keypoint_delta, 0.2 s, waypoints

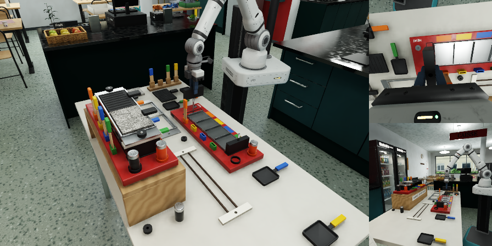R 47 556 1125, 1 100 0, 50 0 -86, 21. Base. Camera 719, 0 56 83, 100 0 0

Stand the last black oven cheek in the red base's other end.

R500505500512501482490501519 B500500500
